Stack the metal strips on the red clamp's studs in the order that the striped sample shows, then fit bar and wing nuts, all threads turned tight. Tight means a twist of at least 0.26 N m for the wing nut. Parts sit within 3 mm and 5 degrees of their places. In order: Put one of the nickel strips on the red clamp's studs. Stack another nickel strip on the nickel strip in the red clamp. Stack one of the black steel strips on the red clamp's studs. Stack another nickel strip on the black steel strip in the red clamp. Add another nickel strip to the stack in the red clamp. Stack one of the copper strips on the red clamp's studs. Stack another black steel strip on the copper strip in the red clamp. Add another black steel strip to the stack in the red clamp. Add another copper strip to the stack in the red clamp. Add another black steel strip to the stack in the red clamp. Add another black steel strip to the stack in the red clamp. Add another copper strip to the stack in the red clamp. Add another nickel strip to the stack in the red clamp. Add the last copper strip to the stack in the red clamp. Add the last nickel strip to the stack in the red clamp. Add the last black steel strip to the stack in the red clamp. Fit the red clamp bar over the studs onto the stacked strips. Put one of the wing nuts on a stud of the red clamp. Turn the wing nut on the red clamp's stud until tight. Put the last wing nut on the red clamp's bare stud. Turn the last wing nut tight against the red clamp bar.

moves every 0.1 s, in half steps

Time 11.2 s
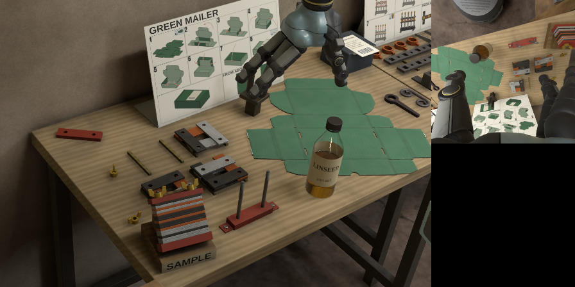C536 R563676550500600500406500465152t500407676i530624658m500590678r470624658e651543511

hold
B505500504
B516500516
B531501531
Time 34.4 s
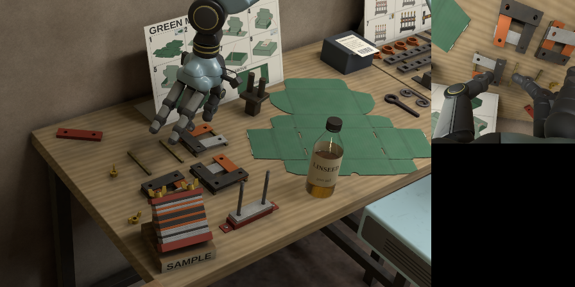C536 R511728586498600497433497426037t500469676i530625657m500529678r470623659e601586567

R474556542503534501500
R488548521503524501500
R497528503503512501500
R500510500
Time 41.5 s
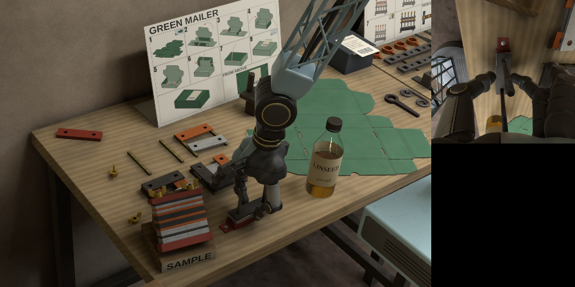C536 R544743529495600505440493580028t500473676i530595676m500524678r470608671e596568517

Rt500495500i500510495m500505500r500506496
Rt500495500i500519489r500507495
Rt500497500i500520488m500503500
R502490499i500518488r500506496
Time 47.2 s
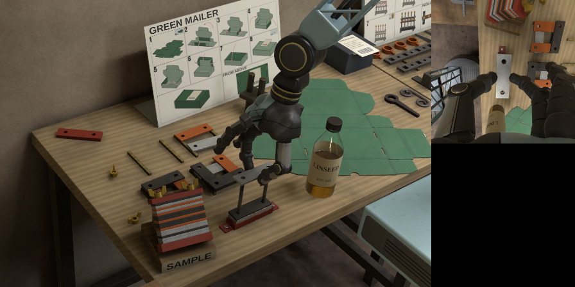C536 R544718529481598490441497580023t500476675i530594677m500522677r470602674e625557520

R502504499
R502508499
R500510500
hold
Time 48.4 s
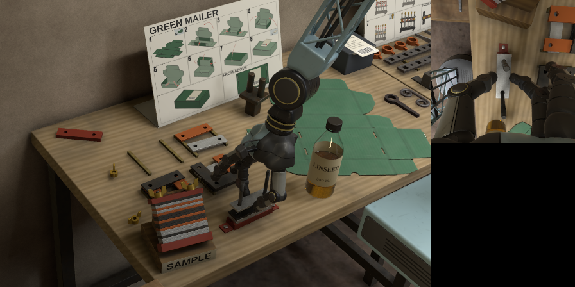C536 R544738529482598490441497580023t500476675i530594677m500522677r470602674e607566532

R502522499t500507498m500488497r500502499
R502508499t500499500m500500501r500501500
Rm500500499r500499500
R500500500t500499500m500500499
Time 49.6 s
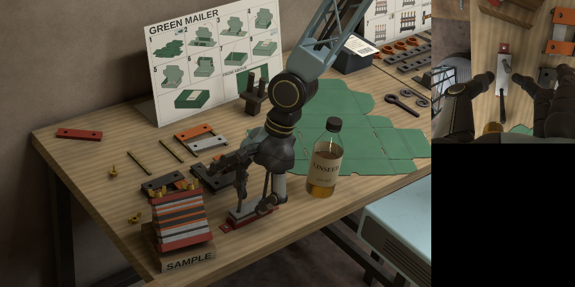C536 R544737529482598490436496576036t500470676i530614665m500529678r470614666e608565532

R500424500503444495500i500510492r500509493
R498420501503438495500r500507493
R499420503504436494500
R497424505506436494500i500502498r500505496
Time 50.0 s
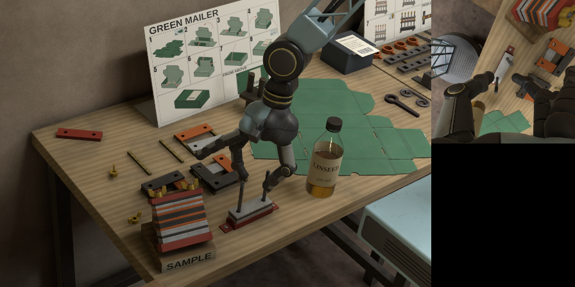C536 R544721529490599487410497543036t500469676i530623658m500529678r470620661e621560528

R497434511505436496500r500503497
R497454524505436496500
R498472539506436498500r500505496
R496494554506436498500r500503497
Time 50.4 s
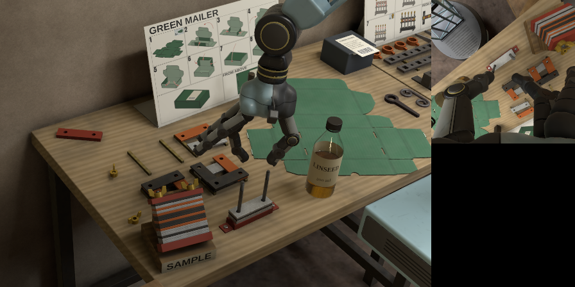C536 R544710533498599489400497497036t500469676i530624657m500529678r470620662e625559527

R496510566506436498500
R492522572506436500500r500505496
R488528573507438502500r500505496
R481530571508438504500
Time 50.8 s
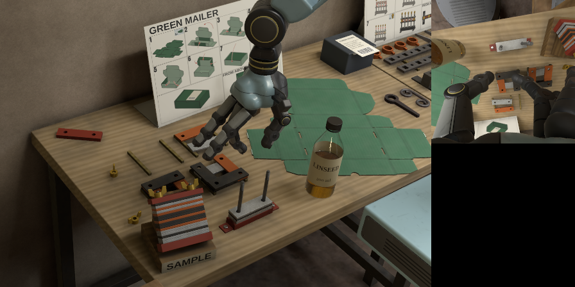C536 R542714548502600493412498452036t500469676i530624657m500529678r470622660e621562537

R475530571508438504500r500503497
R470528569508436504500
R465528566506436504500e481534565
R464528564506438506500e484536568
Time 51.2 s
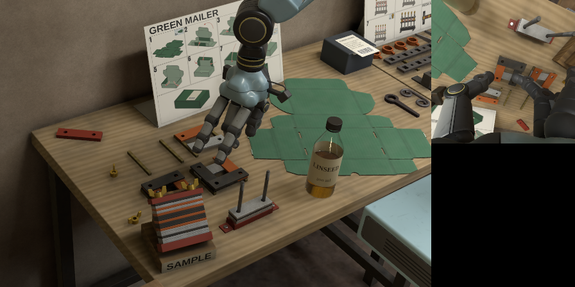C536 R537719561502600497438499421036t500469676i530624657m500529678r470624657e617569551

R462530565504438507500e487538565
R462528563504436507500e489540564
R462528565504436507500
R462528565502438508500
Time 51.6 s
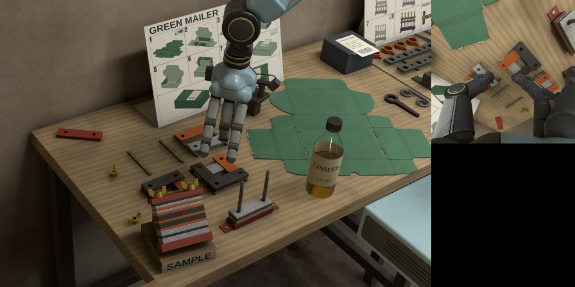C536 R528726576497600500486500401036t500469676i530624657m500529678r470625657e615578565

R464530564501438508500
R465534560501438508500
R471538554501438508500
R480542536500444506500
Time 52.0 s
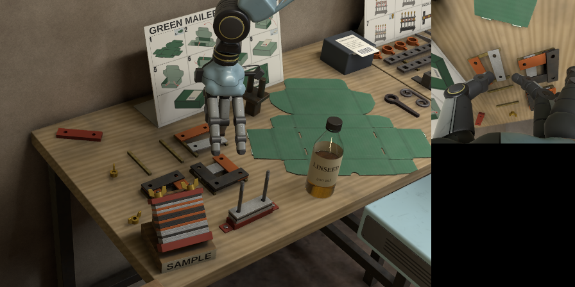C536 R521733589493600497532500405036t500469676i530624657m500529678r470625657e615590582

R490542520500456506500
R496528506499476504500
hold
hold
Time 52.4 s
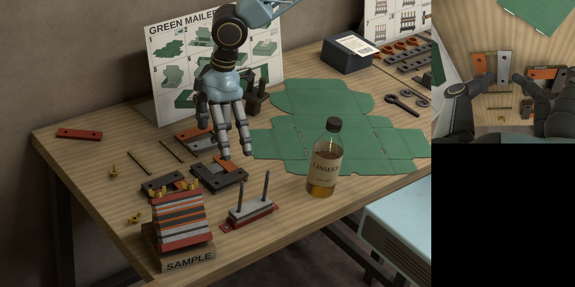C536 R519739592491599495551500414036t500469676i530624657m500529678r470625657e616597589

R502498499500500500500
hold
hold
hold
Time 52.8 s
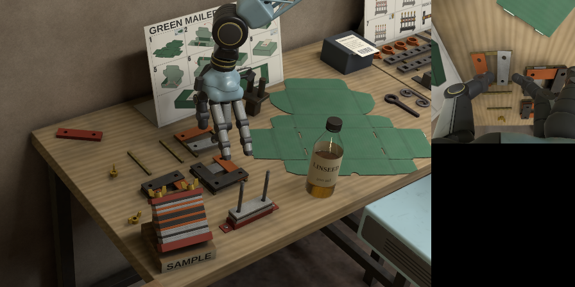C536 R520739592491599495551500414036t500469676i530624657m500529678r470625657e616597589

R502520499
R504538499501498502500
R502542499
R502532499t500501500m500499500
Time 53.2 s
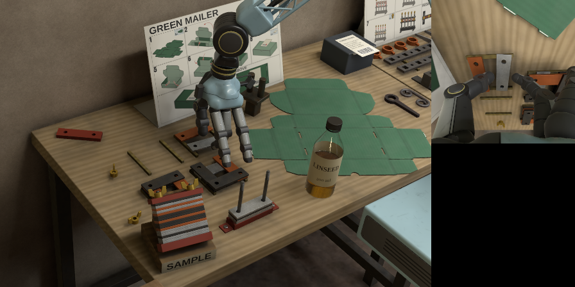C536 R520744592490599495551501414036t500469676i530624657m500529678r470625657e614600590

R500520500t500505500m500495500
R501510502t500508500m500492500
R499510503t500503500m500497500
Rt500506498i500497503m500490497r500497503
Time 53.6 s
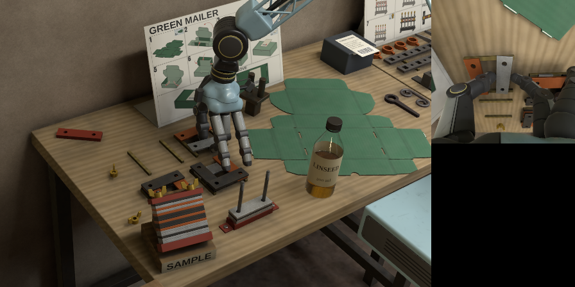C536 R520747592490599495552501414029t500473676i530624657m500525678r470625657e613601591

R501512502t500513496i500494505m500480493r500493506
Rt500518494i500493506m500473490r500493506
R502510499499500498500i500492506m500475491r500492506
Ri500492506m500476491r500492506
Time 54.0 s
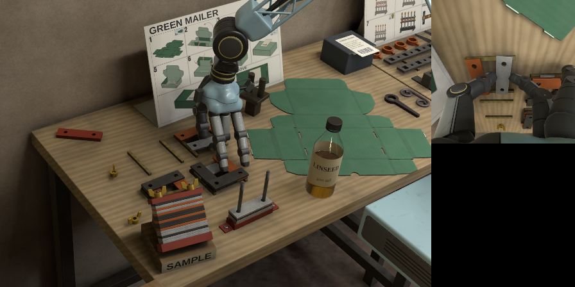C536 R519747592490599496552502414024t500475675i530617663m500522676r470617663e613601590

Ri500492506r500492506
R504506499i500492505r500492505
R504486499i500492505r500492505
R501462497i500492505r500492505
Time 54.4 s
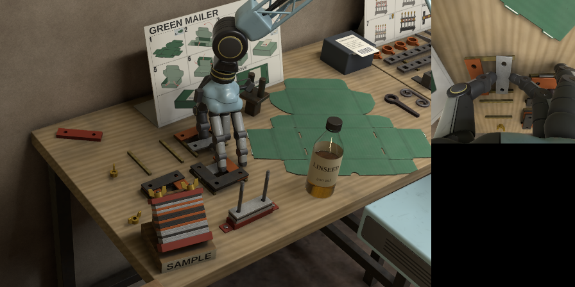C536 R520746592490599496552501414024t500475675i530607670m500522677r470608669e613600590

R501426496i500492505r500492505
R506404487500496500500i500492504r500493504
R514402466
R523416442500496500500
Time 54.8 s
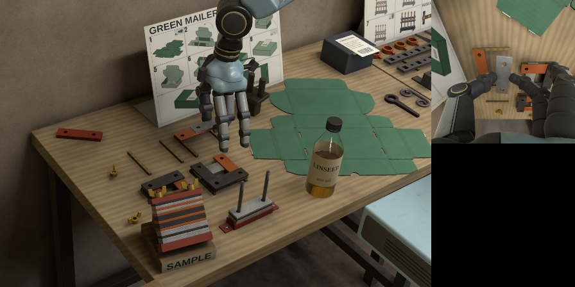C536 R521729589490599496553502415023t500475675i530598675m500522677r470600675e621590584

R531442421499496498500i500497501r500498501
R537462408497496499500
R539476401497496499500
R541480398500496500500
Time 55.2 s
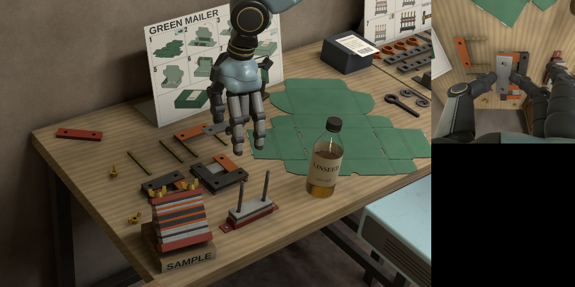C536 R528719570491599495555501417023t500475675i530595676m500522677r470598675e626579573

R541482398500496500500
R541480398497496499500
R539480401497496499500
R539482401
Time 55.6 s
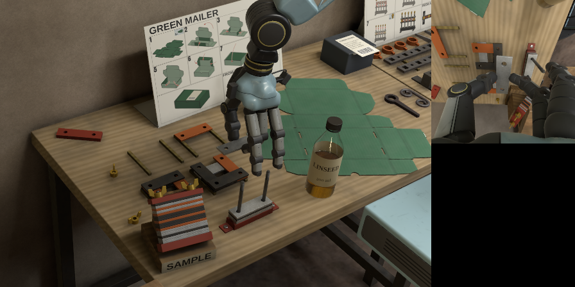C536 R536715549491599495558502418023t500475675i530595676m500522677r470598675e630570559

R539486401497496499500
R537492406497496499500
R527512434
R514528464498498501500
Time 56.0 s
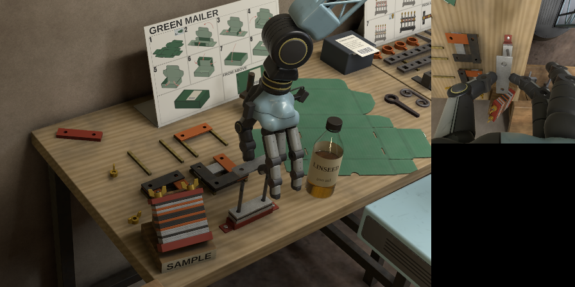C536 R544714531491599495559502419023t500476675i530595676m500522677r470598675e631564548

R505524488
hold
hold
R500500500
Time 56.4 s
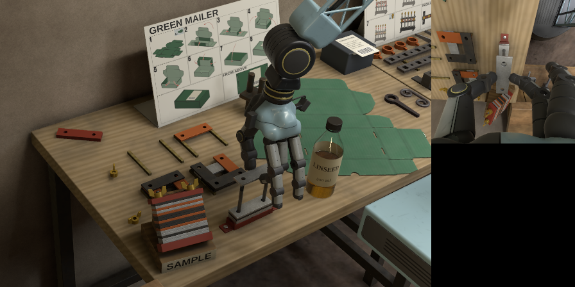C536 R544717529491599494560501420023t500476675i530595676m500522677r470598675e629565549

hold
R501500502500498500500
R501500502500496500500
R501506502
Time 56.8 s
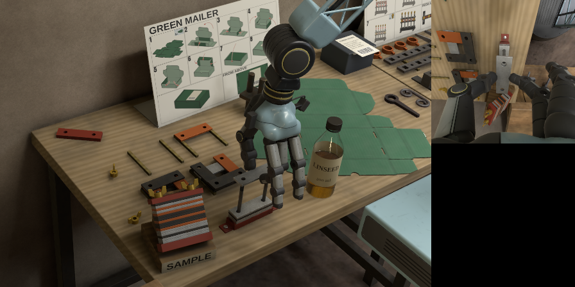C536 R544718529491599494561501421023t500475675i530595676m500522677r470598675e629565550

R500514500
R502536499
R502556499
R500572500
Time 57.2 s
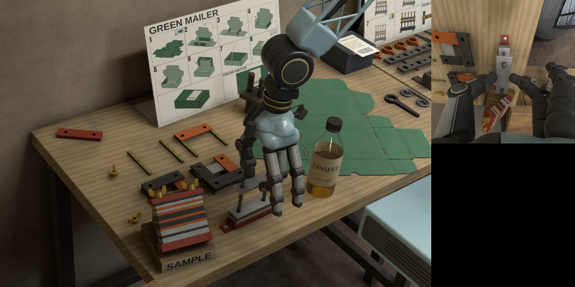C536 R544725529491599494561501421023t500475675i530595676m500522677r470598675e623568553

R500576500
R502562499
R502542499t500512496m500482494
R502520499t500504499m500494498
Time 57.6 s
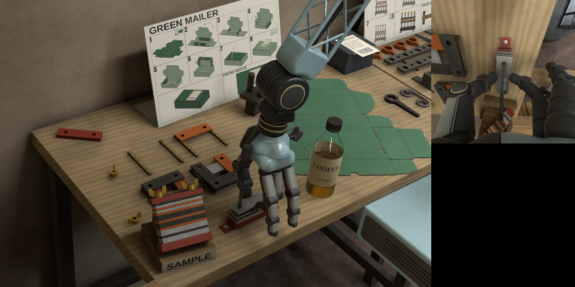C536 R545739529491599494561501421024t500475675i530595676m500522677r470598675e612573556

Rt500499500m500500499
R500500500m500501500
Rt500499500
hold
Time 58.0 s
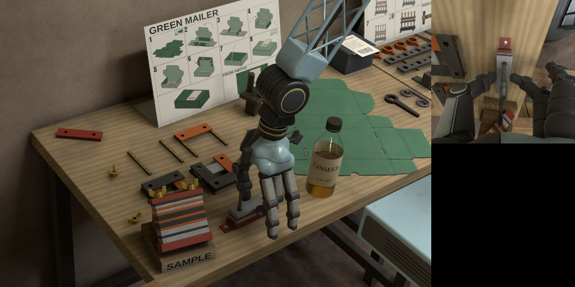C536 R544740529491599494561501421028t500474675i530595676m500525677r470598675e611574555

Rt500497500m500502500
hold
hold
R501476502t500498500i500512494m500502500r500511494
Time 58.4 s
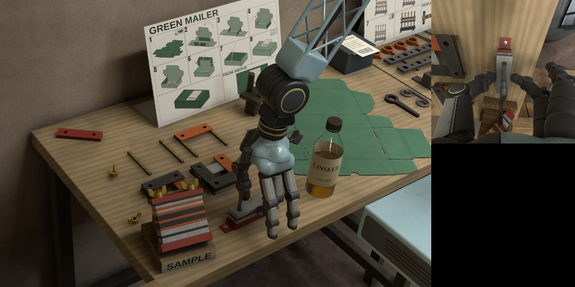C536 R545739529491599494561501421032t500471676i530595676m500527677r470598675e611574555

R501450502i500520489r500516490
R500420500t500498500i500520488r500515490e565460466
R498404501i500516489m500501500r500513491e571446435
R491396511i500511491r500512491e574450430
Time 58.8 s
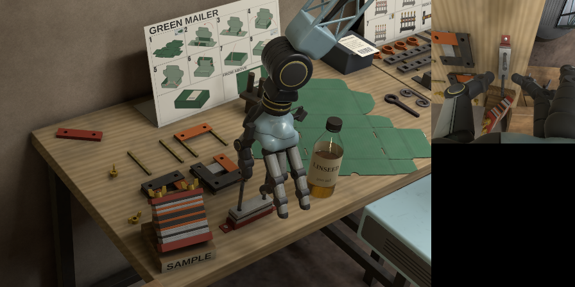C536 R544722529491599495561501421036t500469676i530619662m500528677r470618663e623566548

R486402528i500507494r500509493e564466456
R471438560i500504496e533494504
R458476585499498498500r500502498
R452508598
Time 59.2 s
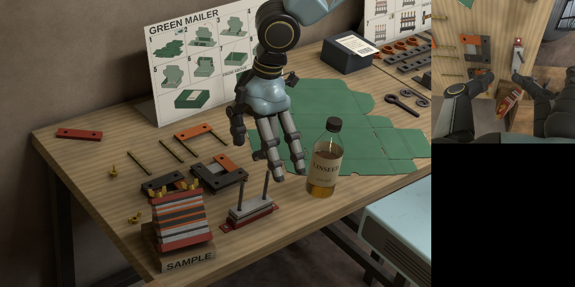C536 R538711543492599494562501421036t500469676i530624657m500528677r470624658e630563546

R452522600r500501499
R452526598i500501500
R452528598
R452530600
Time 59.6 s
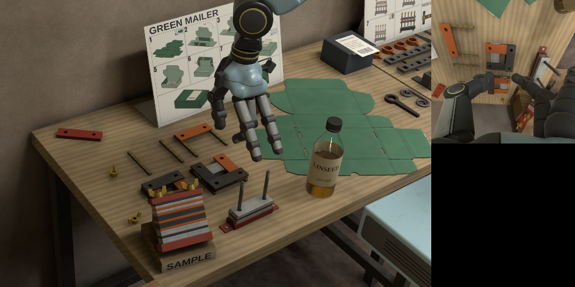C536 R528717564492599494562500421036t500469676i530625656m500528677r470625657e624573562

R454530599
R452528598
R452528598
R452528598
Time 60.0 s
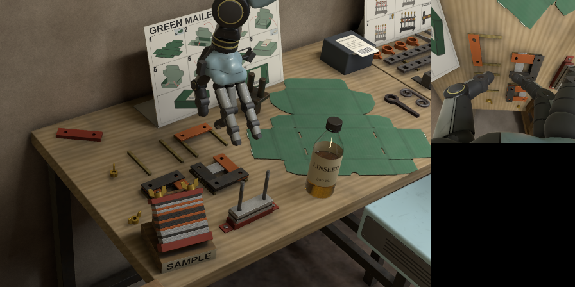C536 R518723584492599494562500421036t500469676i530625657m500528677r470625657e618584576

R456532596
R460548584501498502500
R466564570
R478566543
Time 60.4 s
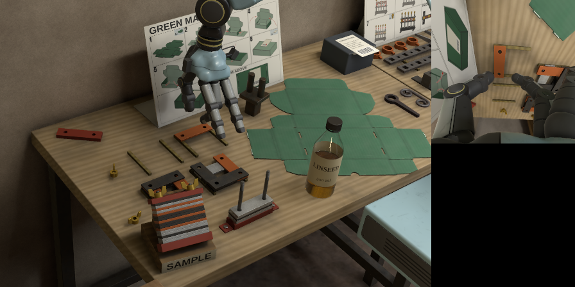C536 R511734601492599493563499422036t500469676i530625657m500528677r470625657e612598587

R489554518
R499530503
hold
R502500499502500499500
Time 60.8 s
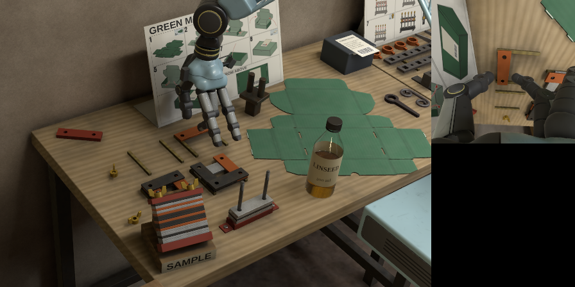C536 R510739602492599494563500422036t500469676i530625657m500528677r470625657e609603590

hold
hold
hold
hold
R500520500
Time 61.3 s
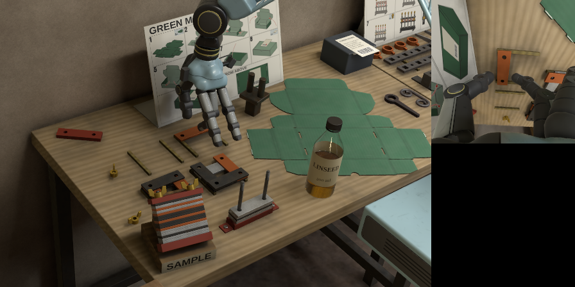C536 R510739602492599494563500422036t500469676i530625657m500528677r470625657e609602590

R501538502501502502500
R501542502
R503532501t500501500
R502520499t500505500m500496500
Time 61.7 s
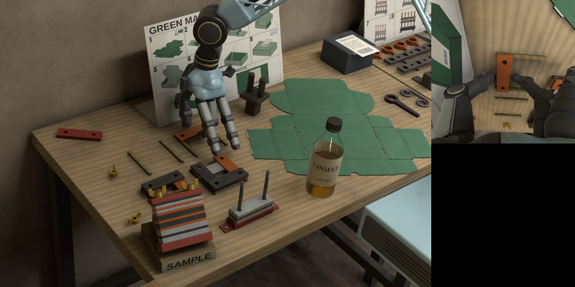C536 R510746603491599494562501421036t500469676i530625657m500528677r470625657e607606591

R500512500t500508500m500493500
R500510500
Rt500506498i500498501m500492498r500497502
R502512499t500512496i500495505m500483494r500494505
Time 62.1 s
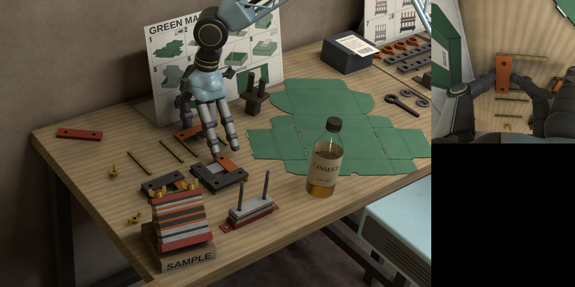C536 R510747603491599495562502421027t500473676i530624658m500524677r470624658e606606591

R502512499497500499500t500517493i500493506m500476490r500493506
Rt500516494i500492506m500478491r500492506
Rt500517494i500492506m500477491r500492506
R503506497497502499500i500492506r500492506
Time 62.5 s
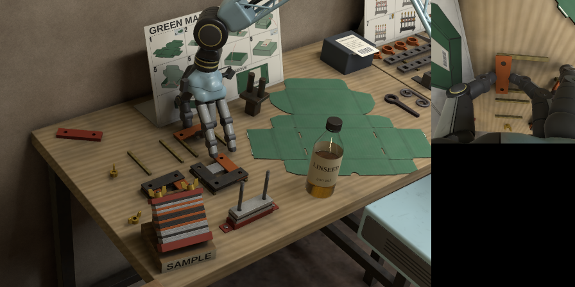C536 R510747603490599495562502421024t500474675i530615665m500521676r470617663e606606591

R503486497497510499500i500492505r500492506
R503462497499522498500i500492505
R501436497500540500500i500492505r500492505
R503424495500556500500i500492505r500492505
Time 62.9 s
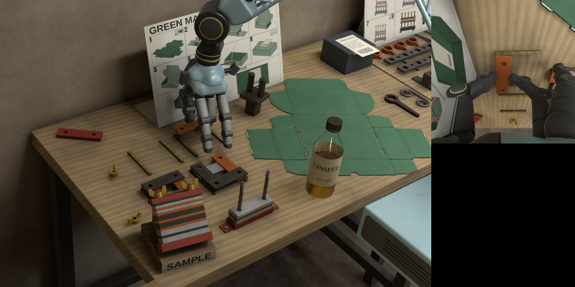C536 R510742603491599495553501415024t500475675i530606670m500522676r470610669e608600587

R505426490500564500500i500493504r500492505
R508436480500566500500r500493504
R513446468500566500500
R518456458499566498500
